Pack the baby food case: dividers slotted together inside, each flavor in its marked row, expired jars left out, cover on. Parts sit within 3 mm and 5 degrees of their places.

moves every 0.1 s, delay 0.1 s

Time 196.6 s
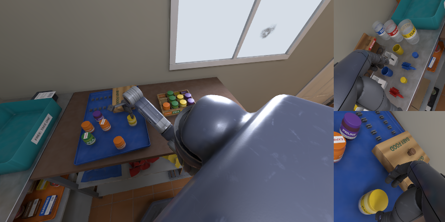C548 R438638371500600500441500581056t515511625i524582626m506582626r490540566l478539559e510627313 L362580211500600500590500456096t515512623i521394624m504394625r487393622l472396602e403574138 E444547

R501499500
hold
R501500500
R502505499
R502511499
R501514499
R501514499
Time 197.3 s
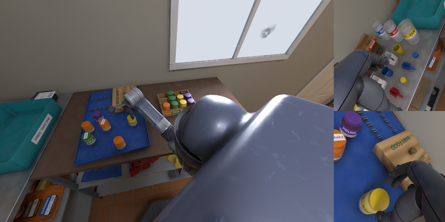C548 R438641371500600500441500581056t515511625i524582626m506582626r490540566l478539559e511628312 L362580211500600500590500456096t515512623i521394624m504394625r487393622l472396602e403574138 E444547

R501512500
R501510500
R501506500
hold
hold
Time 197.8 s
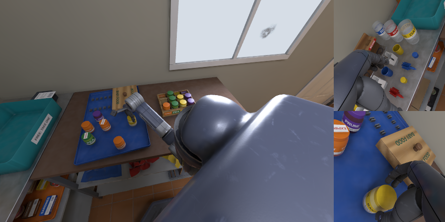C548 R438647371500600500441500581056t515511625i524582626m506582626r490540566l478539559e511629309 L362580211500600500590500456096t515512623i521394624m504394625r487393622l472396602e403574138 E444547

hold
Rt500504500i500495500m500495500
R501500499
Rt500505500i500495500m500495500
R501500500t500504500i500495500m500494500
Rt500504500i500495500m500494500
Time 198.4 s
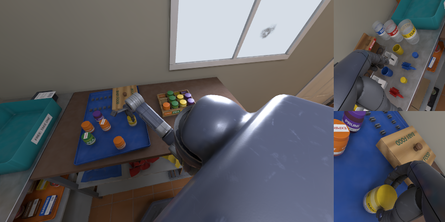C548 R438647371500600500441500581046t515516625i524577626m506577626r490540566l478539559e512629309 L362580211500600500590500456096t515512623i521394624m504394625r487393622l472396602e403574138 E444547

Rt500500499i500499500m500499500
Rt500507499i499498500m500498499r500500499
Rt501515498i499495499m500495498r500500497l501501498
Rt501519496i499492498m500492497l501501497
R501498500t501517497r500500497
R501491500t501518496i499490498m500490497r500500497l501500498
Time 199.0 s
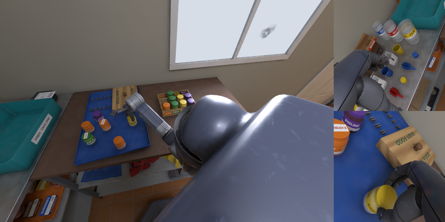C548 R438647371500600500441500581041t515518624i524574625m506575625r490540563l479540557e511629309 L362580211500600500590500456096t515512623i521394624m504394625r487393622l472396602e403574138 E444547

R501480500500501500500r500500497l501500498
R504467502500504500500t501518497r500500497l500500498
R508458505500508500500
R517458513500514500500m500491498r500501497l500501498
R525464520500518500500e498486522
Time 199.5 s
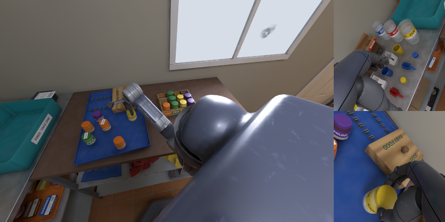C548 R441632373500600500449500586041t515518624i524574625m506574625r490540559l479540554e509626315 L362580211500600500590500456096t515512623i521394624m504394625r487393622l472396602e403574138 E444547

R533475526500519500500e503489517
R538486529500517500500r500501498l500501498e506493511
R540495531500516500500e508496507
R541498532500516500500
R541499532500515500500r500502499
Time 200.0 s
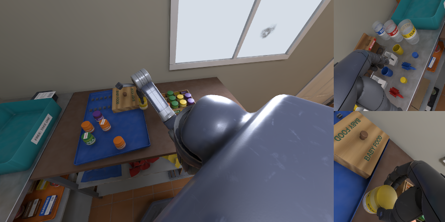C548 R460623388500600500480500598041t515518624i524574625m506574625r490541556l478542551e511621322 L362580211500600500590500456096t515512623i521394624m504394625r487393622l472396602e403574137 E444547

R540499531501515500500
R540499531501515499500
R540499531500515499500
R540498531500515500500e509490512
R540499531501515500500e510489512
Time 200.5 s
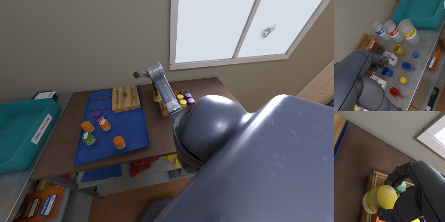C548 R482623405500600500509500600041t515518624i524574625m506574625r490543556l478542551e515618326 L362579211500600500590500456096t515512623i521394624m504394625r487393622l472396602e403574137 E444547

R540499531501515500500
R540498531501515500500
R540498530500515500500
R539499530500514499500
R537499529501514500500
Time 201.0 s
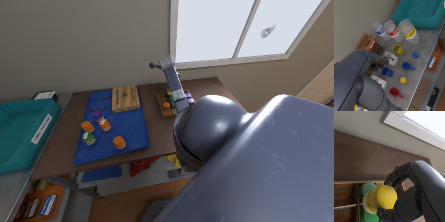C548 R504623423500600499537501593041t515518624i524574625m506574625r490543556l478542551e519611333 L362579211500600500590500456096t515512623i521394624m504394625r487393622l472396602e403574137 E444547

R534500525501513500500
R523504516501508499500
R511508508501504499500
R503506502
hold
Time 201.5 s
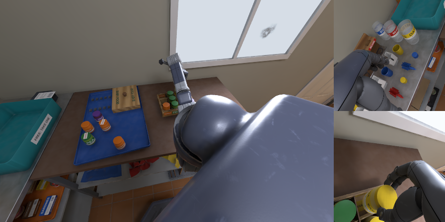C548 R517626433501600500552500586041t515518625i524574625m506574625r490543556l478542551e520604339 L362579211500600500590500456096t515512623i521394624m504394625r487393622l472396602e403574137 E444547

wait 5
R500498498
hold
R500498498
hold
hold
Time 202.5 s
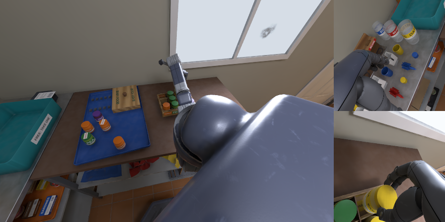C548 R516626433501600500552499586041t515518625i524574625m506574625r490543556l478542551e520604338 L362579211500600500590500456096t515512623i521394624m504394625r487393622l472396602e403574137 E444547

R500507499
R500515500
R500519500500500499500
R500520499
R500524498
R501526499e502507495
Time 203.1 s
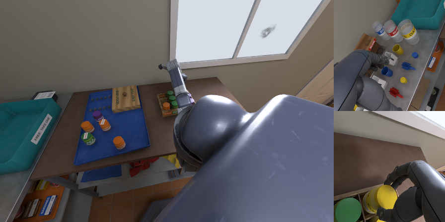C548 R516635433502600500552499586041t515518625i524574625m506574625r490543556l478542551e519607336 L362579211500600500590500456096t515512623i521394624m504394625r487393622l472396602e403574137 E444547

R501522499e503505496
R501515499
R500506499
hold
hold
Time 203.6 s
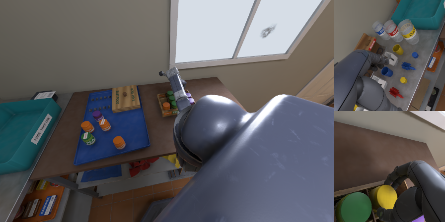C548 R516645433502600500552499586041t515518625i524574625m506574625r490543556l478542551e520609334 L362579211500600500590500456096t515512623i521394624m504394625r487393622l472396602e403573137 E444547

hold
hold
R501500499t500509499i500495500m500495499
Rt500499500i500499500m500499500
Rt500499500i500502500m500501500
Rt500498500i500503500m500503500
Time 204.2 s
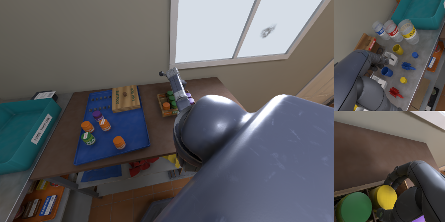C548 R516645433502600500552499586043t515516625i524574626m506575626r490543556l478542551e520609334 L362579211500600500590500456096t515512623i521394624m504394625r487393622l472396602e403573137 E444547

R500498499t500497500i500504500m500504500
R500496499t500494500i500506500m500507500r500499502l500499501
R500489498t500496500m500505500r500497503l501497503
R498481496r500498506l501498505
R491474488500497501500r500499504
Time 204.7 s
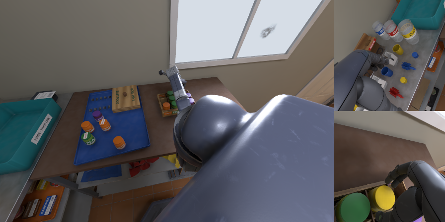C548 R516642433502600500552499586056t515511625i524582626m506582626r490541558l479539553e520609335 L362579211500600500590500456096t515512623i521394624m504394625r487393622l472396602e403573137 E444547

R482473477500494501500l500500502
R475482467500493500500r500500502l500500504
R469493461499493500500l500501503
R466499459499493500500r500500502l500500502
R466501459500493500500r500500502l500500501e496517479
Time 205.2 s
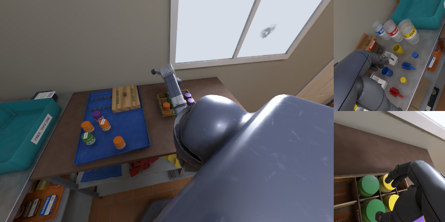C548 R503633418501600501542499591056t515511625i524582626m506582626r490540563l478539559e519616329 L362579211500600500590500456096t515512623i521394624m504394625r487393622l472396602e403573138 E444547

R466501459499493500500
R467500459499493500500r500500502
R466500459499493500500
R466501459499493500500
R467501460500493500500
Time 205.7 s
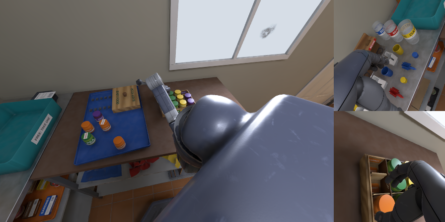C548 R484633396501600501530499596056t515511625i524582626m506582626r490540566l478539559e515624318 L362580211500600500590500456096t515512623i521394624m504394625r487393622l472396602e403574138 E444547

R467500460500493500500
R467500459499493501500e495506490
R467500460499492501500
R467500460499493500500
R467500460499493500500
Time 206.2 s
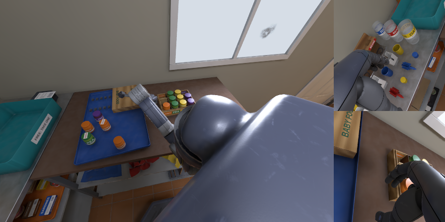C548 R465633373500600501516499599056t515511625i524582626m506582626r490540566l478539559e512629310 L362579211500600500590500456096t515512623i521394624m504394625r487393622l472396602e403573138 E444547

R467499460500493500500
R468499460500493500500
R468500460499493501500
R468500461499493501500e488497502
R467500460499493500500
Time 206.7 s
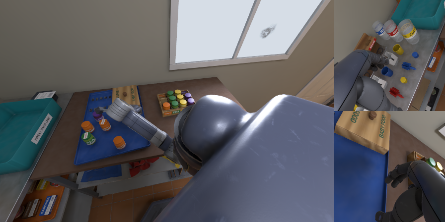C548 R446633351500600501503499600056t515511625i524582626m506582626r490540566l478539559e506630306 L362579211500600500590500456096t515512623i521394624m504394625r487393622l472396602e403573138 E444547

R468500461499493500500
R469502463500493500500
R473504467500494501500
R483509478499496501500
R493513490
